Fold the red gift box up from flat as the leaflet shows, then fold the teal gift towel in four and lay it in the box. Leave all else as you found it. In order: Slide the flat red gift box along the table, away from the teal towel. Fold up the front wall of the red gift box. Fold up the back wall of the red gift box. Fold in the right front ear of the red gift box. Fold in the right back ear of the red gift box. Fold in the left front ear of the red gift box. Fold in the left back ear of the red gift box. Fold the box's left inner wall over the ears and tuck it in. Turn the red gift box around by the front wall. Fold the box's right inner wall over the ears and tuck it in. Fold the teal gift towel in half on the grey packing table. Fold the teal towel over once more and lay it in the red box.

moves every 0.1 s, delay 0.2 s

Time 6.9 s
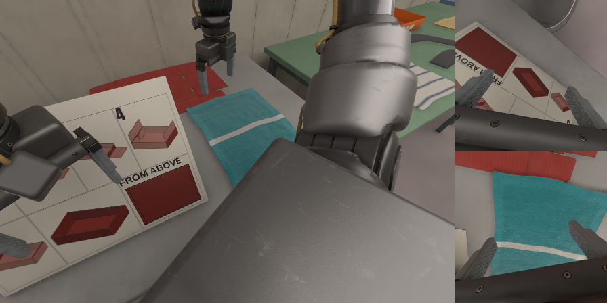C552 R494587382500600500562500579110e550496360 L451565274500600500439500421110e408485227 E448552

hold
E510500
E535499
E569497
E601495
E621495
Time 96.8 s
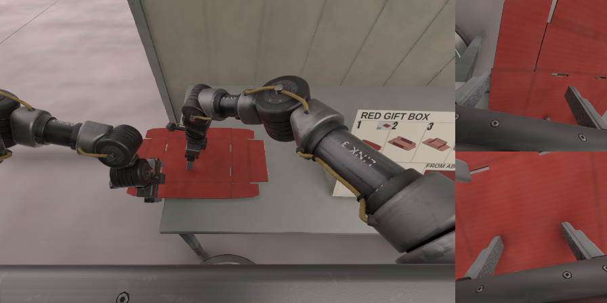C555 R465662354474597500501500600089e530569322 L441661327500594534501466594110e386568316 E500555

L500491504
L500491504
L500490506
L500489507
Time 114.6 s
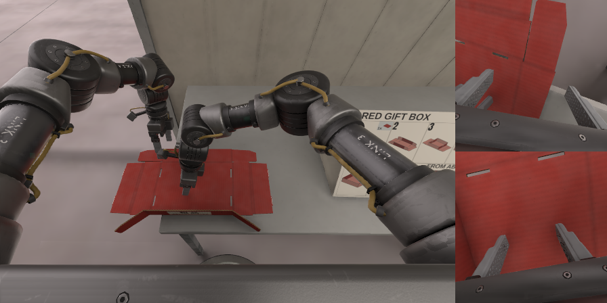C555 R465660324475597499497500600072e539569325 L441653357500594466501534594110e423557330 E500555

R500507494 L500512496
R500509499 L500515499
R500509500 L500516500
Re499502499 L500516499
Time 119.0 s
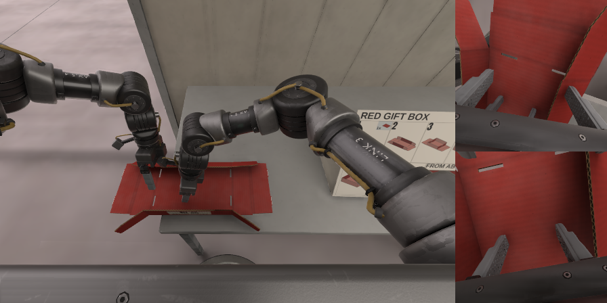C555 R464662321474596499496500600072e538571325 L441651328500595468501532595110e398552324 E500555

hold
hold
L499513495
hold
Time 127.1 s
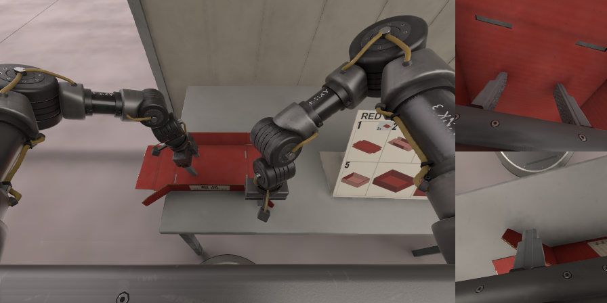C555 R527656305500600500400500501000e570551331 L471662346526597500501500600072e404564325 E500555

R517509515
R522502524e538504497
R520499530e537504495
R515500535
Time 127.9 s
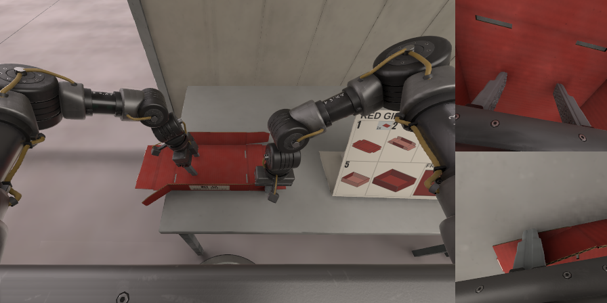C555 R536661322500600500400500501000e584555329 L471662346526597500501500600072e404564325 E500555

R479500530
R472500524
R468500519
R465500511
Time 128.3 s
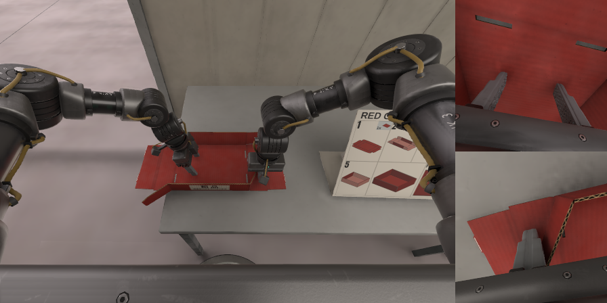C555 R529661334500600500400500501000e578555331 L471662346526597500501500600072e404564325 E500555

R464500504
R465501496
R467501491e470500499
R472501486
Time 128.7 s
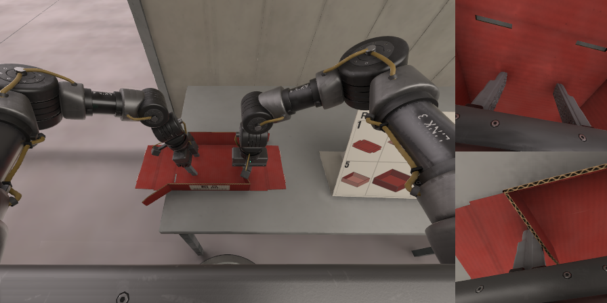C555 R517661336500600500400500501000e568556331 L471662346526597500501500600072e404564325 E500555

R476500483
R482500481
R487500483
R492500489
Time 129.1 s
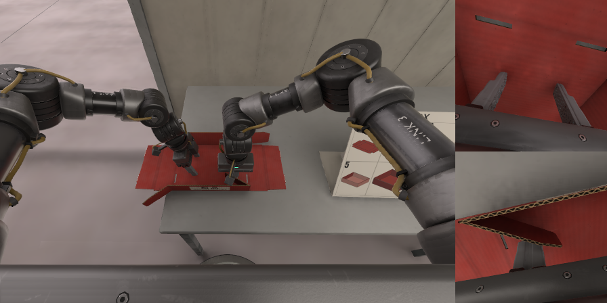C555 R506661330500600500400500501000e556557331 L471663346526597500501500600072e404564325 E500555

R497501495
hold
hold
hold
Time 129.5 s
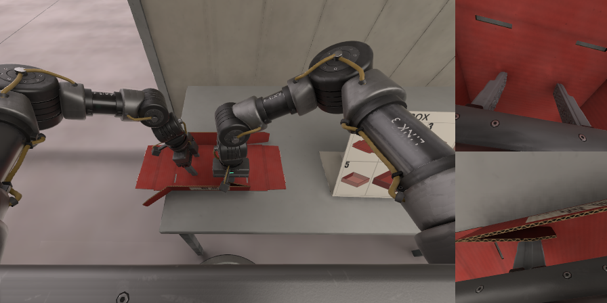C555 R504661327500600500400500501000e555558330 L471663346526597500501500600072e404564325 E500555

hold
hold
R500501502
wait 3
R506500510
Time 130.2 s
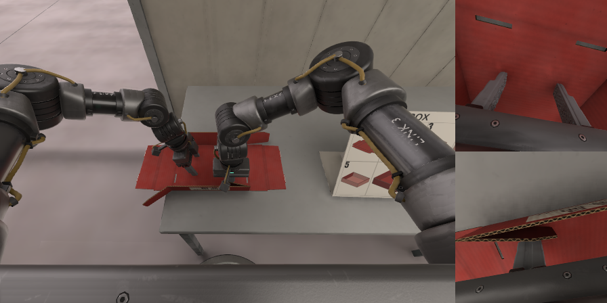C555 R504661327500600500400500501000e555558330 L471663346526597500501500600072e404564325 E500555

R513500519
R523500525
R529501523
R535501518
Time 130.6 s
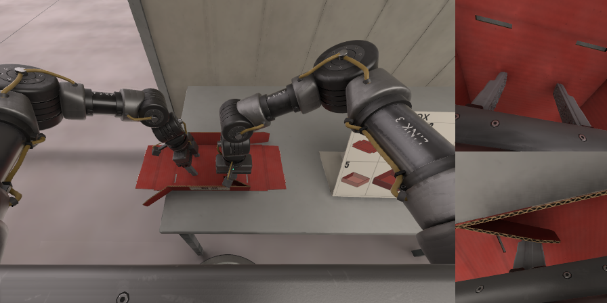C555 R508661332500600500400500501000e559557331 L471663346526597500501500600072e404564325 E500555

R538501511
R538500501
R537500494
R532500488e528496498
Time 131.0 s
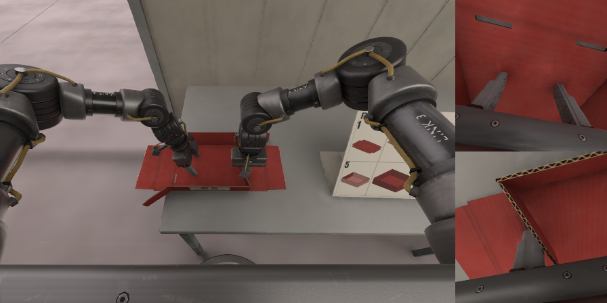C555 R520661337500600500400500501000e568556331 L471663346526597500501500600072e404564325 E500555

R526501485e524497497
R515501489e515497498
R506500496
hold
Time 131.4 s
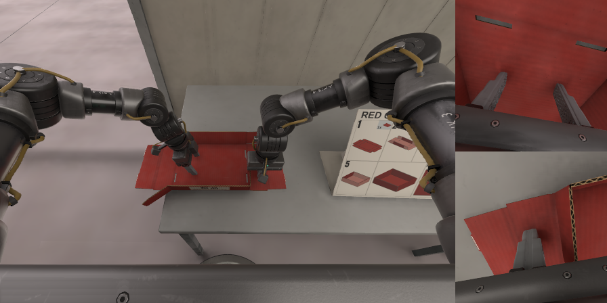C555 R532661332500600500400500501000e581555330 L471663346526597500501500600072e404564325 E500555

hold
hold
R502491510
R504481519
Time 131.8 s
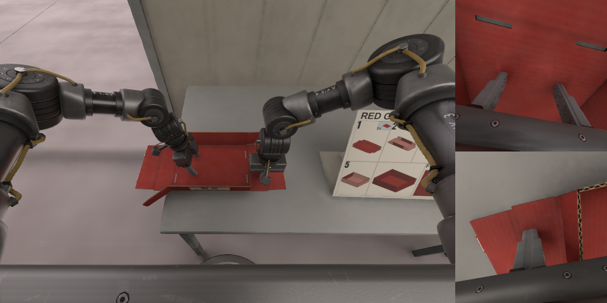C555 R533661331500600500400500501000e581555330 L471662346526597500501500600072e404564325 E500555

R506475526
R506475526
R505475534
R503476543
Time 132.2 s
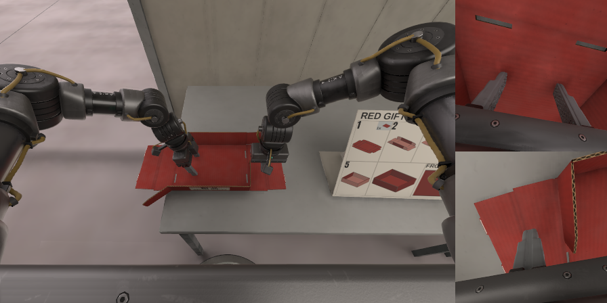C555 R534654338500600500400500501000e583550330 L471662346526597500501500600072e404564325 E500555

R502476549
R501478550e484484501
R499485547
R497494545
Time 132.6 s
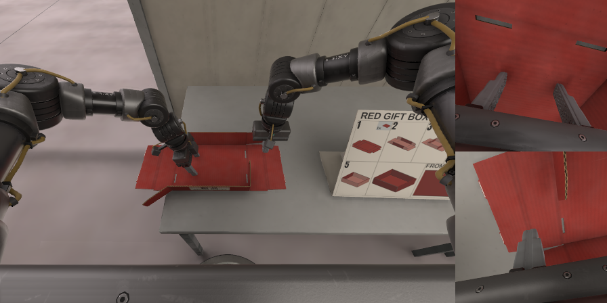C555 R536644356500600500400500501000e581542330 L471662346526597500501500600072e404564325 E500555

R495501542
R495502542
R496502542
R496505540e462522501
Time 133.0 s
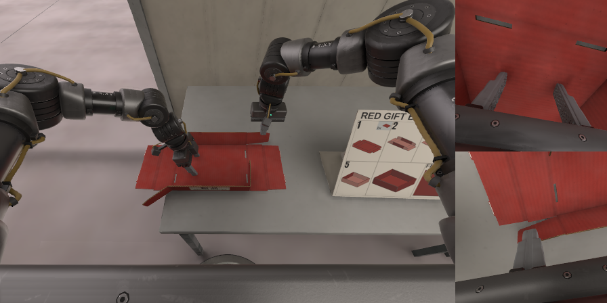C555 R534642370500600499400500501000e573542331 L471662346526597500501500600072e404564325 E500555

R497520527e469531501
R499536512e480539500
R501548502e487543498
R502548499
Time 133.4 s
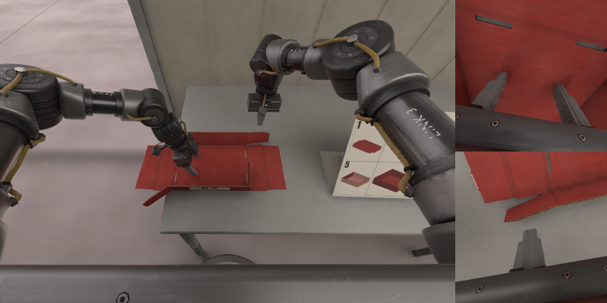C555 R533646383500600499400500501000e560550331 L471662346526597500501500600072e405564325 E500555

R507533490
R512515480
R513501471
R507500466
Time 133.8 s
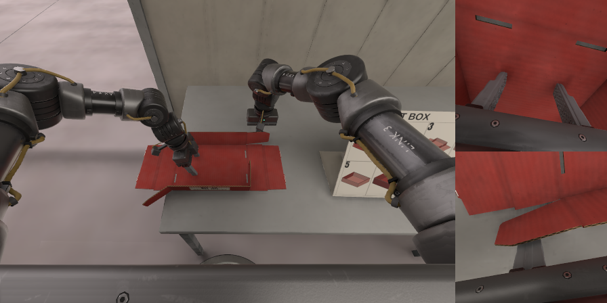C555 R536661379500600500400500501000e562563330 L471662346526597500501500600072e405564325 E500555

R499500465
R492500465
R485500467
R479500471
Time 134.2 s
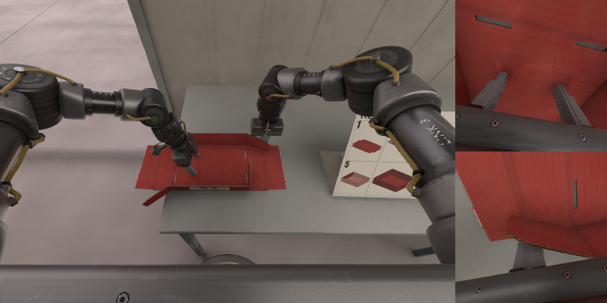C555 R536661366500600500400500501000e575560331 L471662346526597500501500600072e404564325 E500555

R473501477
R468501482
R465501489
R464501496
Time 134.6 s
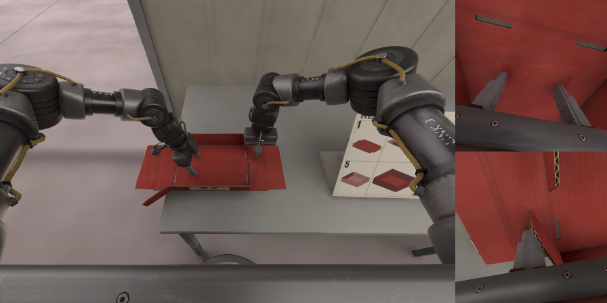C555 R528661357500600500400500501000e574560331 L471662346526597500501500600072e404564325 E500555

R464501504
R467501510
R471500515
R477500517
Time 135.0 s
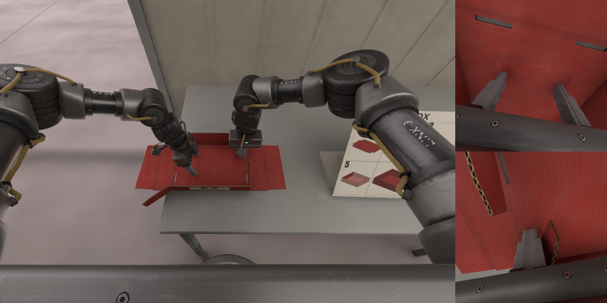C555 R514661356500600500400500501000e560562331 L471662346526597500501500600072e404564325 E500555

R486500512
hold
R500501502
hold
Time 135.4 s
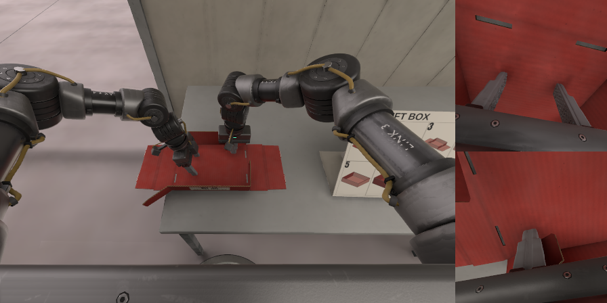C555 R507661361500600500400500501000e551563329 L471662346526597500501500600072e405564325 E500555

hold
hold
R511501493
R522501485
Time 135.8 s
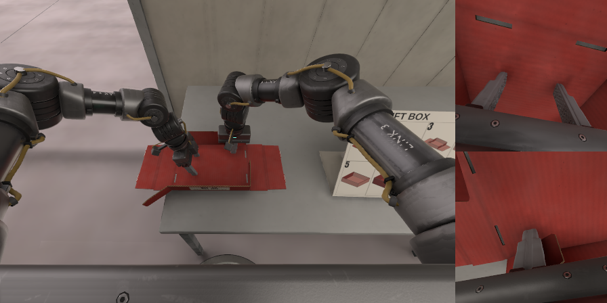C555 R507661361500600500400500501000e551563330 L471662346526597500501500600072e404564325 E500555

R534500484
R539500489
R542501499e539493501
R541501507
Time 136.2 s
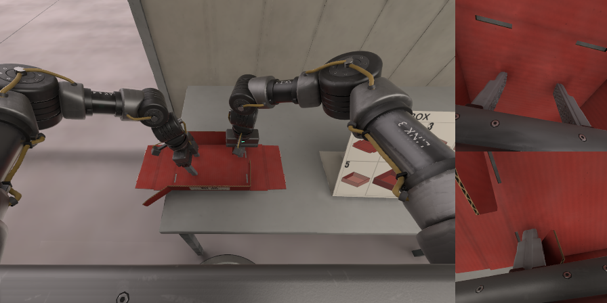C555 R516661356500600500400500501000e561562331 L471662346526597500501500600072e404564325 E500555

R536501515
R530498519
R520482518
R512463514
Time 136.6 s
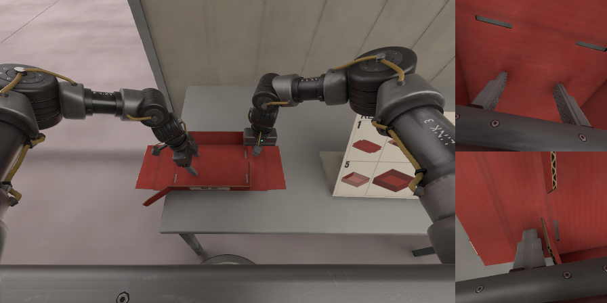C555 R532661359500600500400500501000e575560330 L471662346526597500501500600072e404564325 E500555

R504450508
R501451504
R500467501
R500486501
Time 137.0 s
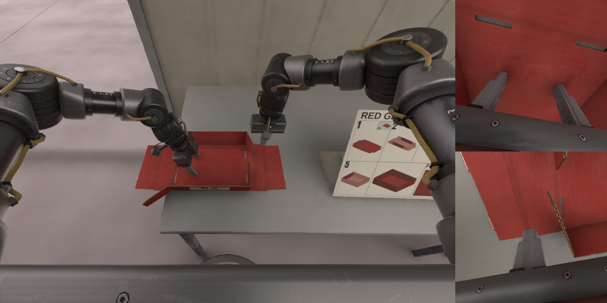C555 R535647363500600500400500501000e579552331 L471662346526597500501500600072e404564325 E500555

hold
hold
R500501501
R498501500500502500510 L499500499
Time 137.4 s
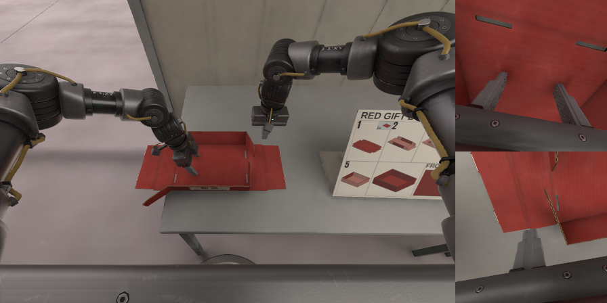C555 R535641363500600500400500501000e580546330 L471662346526597500501500600072e404564325 E500555

R496500499499505501507 L497488500
R493500498499508501509 L495475500
R492499497499510501500 L494465501e489473498
R489499495499512502507 L491468496501504501490
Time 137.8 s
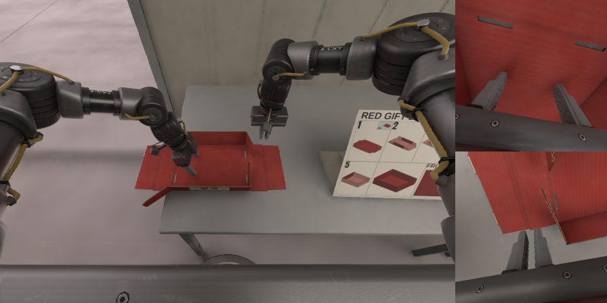C555 R534641362499600499400499507008e579547329 L470658346526597500501500600072e403561324 E500555

R486499494499515503500 L488474492502510503500
R485499494499518503507e497503500 L485481488503516505481
R484500493498520503500 L483483487504519507500
R483500493498520503508 L483483487504519507472
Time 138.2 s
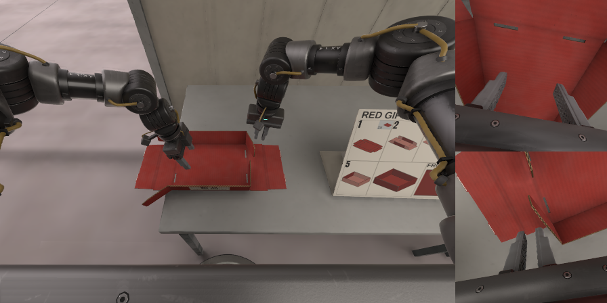C555 R529640360496600498403497525022e579548330 L466647344523597499512498599072e399551324 E500555

R483500493498520503500 L482483487504519506500
R483499494499519503507 L485487485503519505486
R483499494498519503500 L488493483502519504500
R483499494498519503508 L490499481501520503495
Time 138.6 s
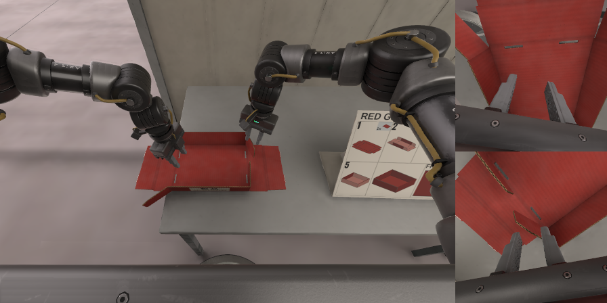C555 R523641358492600498414494550037e577552330 L459642339515599500537494593039e397545323 E500555

R483499494498520503500 L491501481501520502500
R483499493498520503507 L491501481501520502495
R483499493498520503500 L492501480501520502500
R484499494499519503508 L491501480501520502495e498495498
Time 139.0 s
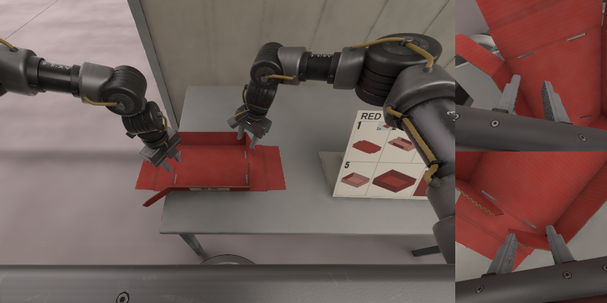C555 R517641356488599498427493568051e577554330 L456642332512599499557494582029e396543322 E500555

R484500494499519503500 L491501481502520502500
R484502493498519503503 L491500481502519502496
R484507492497520504500e495510501 L492500480501519502500
R484512491496519504503 L491501481501519502495
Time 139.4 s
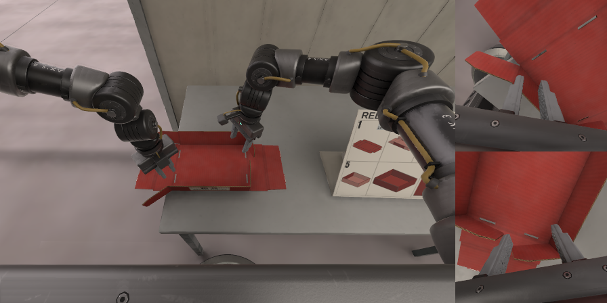C555 R510640353483599500450492586063e575557330 L452641324508600498579495561020e394541321 E500555

R485515490496519504500 L491501481501520502500
R484515490495519504503 L491501481502520502495
R484515490496519503500 L492501481502520503500
R484514490496519503503 L492501481501520503497
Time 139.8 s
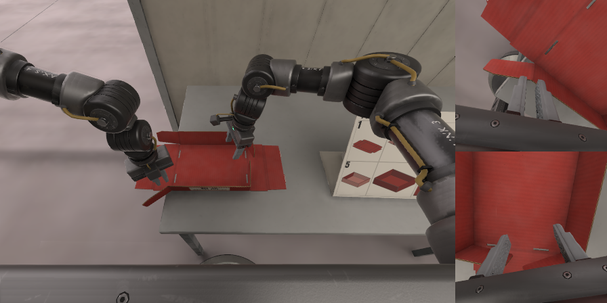C555 R504645350478598500474495597069e574563330 L449642317505600498592496539010e393541320 E500555

R484514490496519503500 L492501481501520502500
R488517492496516503500 L491501481501520502495e502498501
R493520495 L490501480501520502500
R497523498 L493507484501516502500
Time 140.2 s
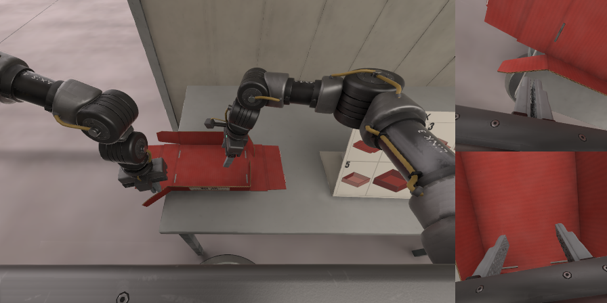C555 R498650347475597500496499600072e572569329 L446642311502600499599498516000e394541321 E500555

R499525500 L496518491
R499522501 L499528497
R500517501 L500532501
R499512500 L500533500
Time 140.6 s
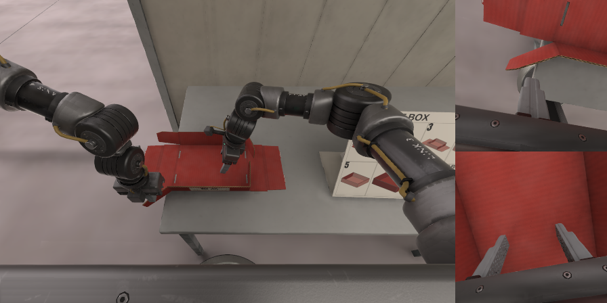C555 R497660346474597500501500600072e570577327 L444648305500600500600500499000e395547322 E500555

R500509500 L500532500
R500508499 L496525503e490528494
L487514511e478517488
L480504521e472504485
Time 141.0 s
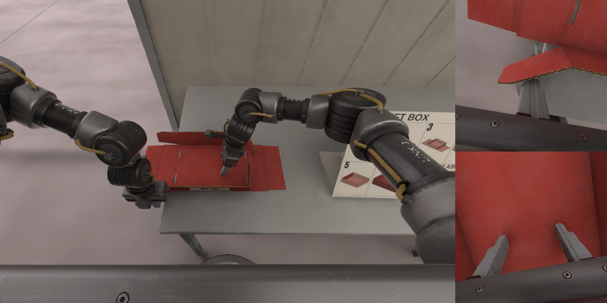C555 R497663347474597500501500600072e570579328 L443660306500600500600500499000e394559322 E500555

L478500528
L483500533
L490500536
L499500538
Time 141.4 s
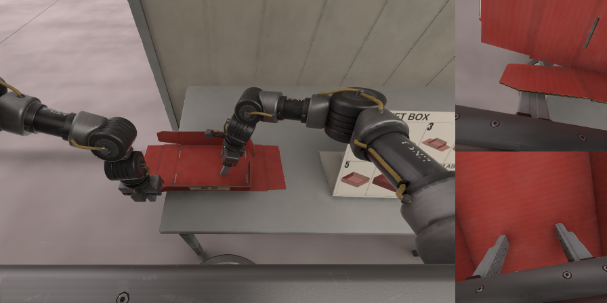C555 R497662347474597500501500600072e570578328 L436661315500600500600500499000e385559317 E500555

L505500537
L513500535
L519500532
L526500527e530498516
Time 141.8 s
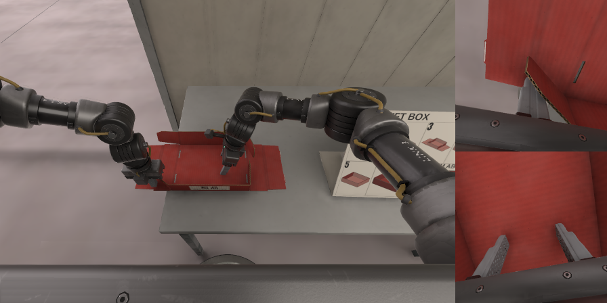C555 R497662347474597500501500600072e570578328 L437661328500600500600500499000e388557318 E500555

L530500521
R500508499 L534500515
L535501507
L536501499
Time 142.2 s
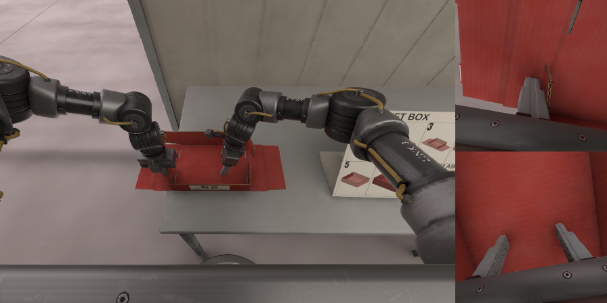C555 R497662347474597500501500600072e570578327 L448661337500600500600500499000e399558324 E500555

L535501492
L532500486
L527500482
L519500484
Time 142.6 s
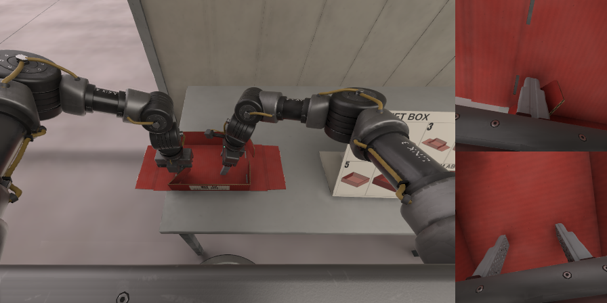C555 R497662347474597500501500600072e570578327 L461661335500600500600500499000e410560328 E500555

L509501490
hold
hold
hold
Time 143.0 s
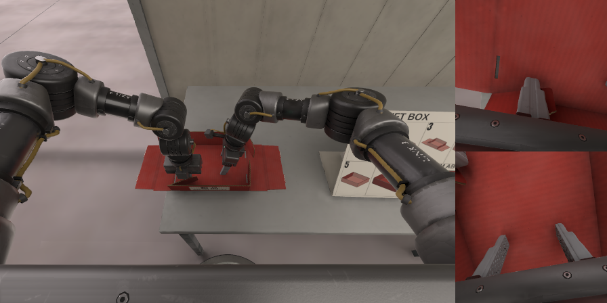C555 R497662347474597500501500600072e570578328 L466661330500600500600500499000e414561329 E500555

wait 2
L499501502
hold
L499501502
hold
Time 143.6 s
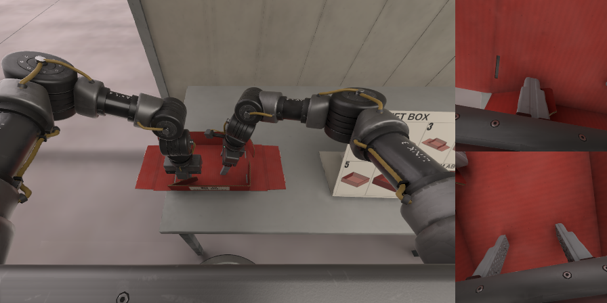C555 R497662347474597500501500600072e570578327 L466661330500600500600500499000e414561329 E500555

hold
L490501510
L479501519
L468501523e476492494
L462501517
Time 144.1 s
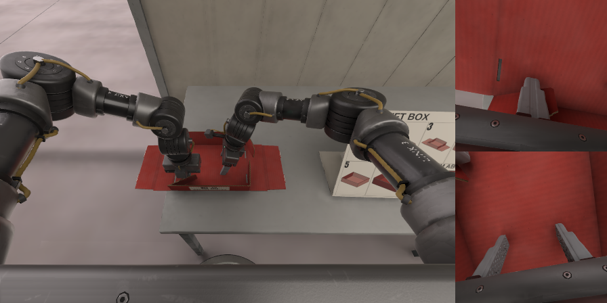C555 R497662347474597500501500600072e569578328 L463661333500600500600500499000e411560328 E500555

L459500508
L459500499
L463501489
L468499486
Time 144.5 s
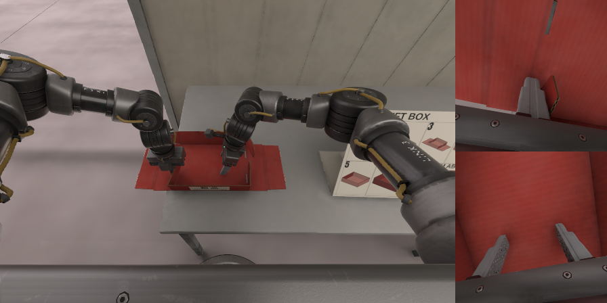C555 R497662347474597500501500600072e570578327 L450661337500600500600500499000e403558325 E500555

L478491497
L487482513
L494476524
L495475527
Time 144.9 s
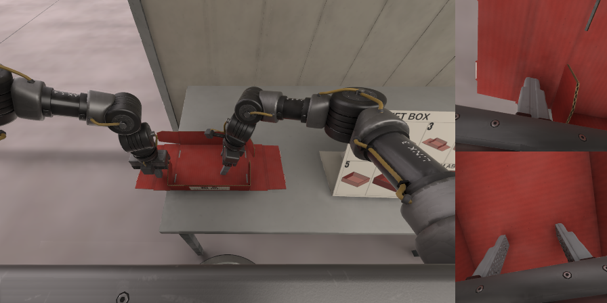C555 R497662347474597500501500600072e570578328 L439659335500600500600500499000e391556320 E500555

L496475535e509479504
L497476544
L499476550
L500477550
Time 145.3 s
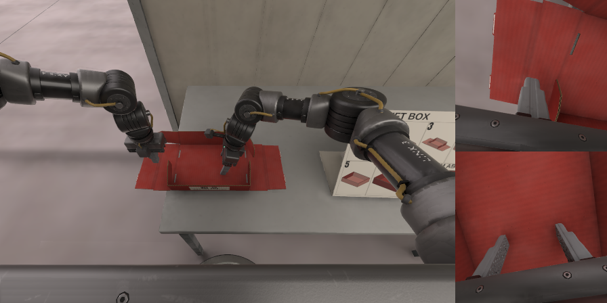C555 R497662347474597500501500600072e570578328 L437648348500600500600500499000e393547321 E500555

L502485547
L504495544
L505501542
L505502542
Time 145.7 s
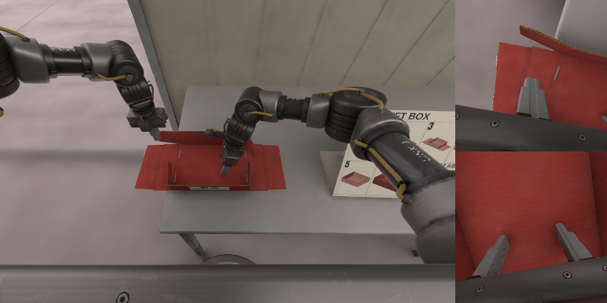C555 R497662347474597500501500600072e570578328 L438641366500600500600500499000e402544325 E500555

L505502542
L505502539
L503502527
L501501513
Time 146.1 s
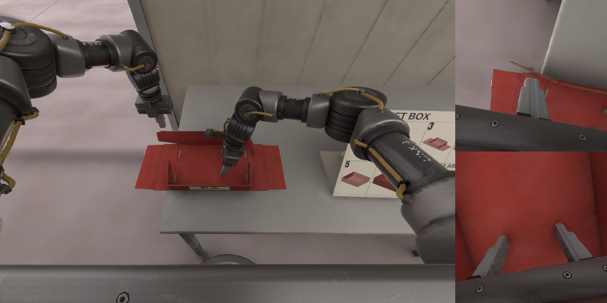C555 R497662347474597500501500600072e570578328 L440642381500600500600500499000e417548329 E500555

hold
hold
hold
L500519501
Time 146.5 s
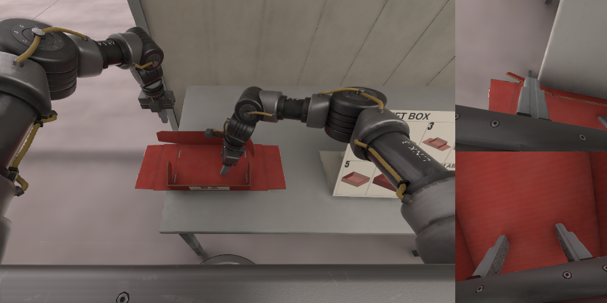C555 R497662347474597500501500600072e570578328 L440642384500600500600500499000e420549330 E500555

L500537501
L500552500
L499548500
L493532490
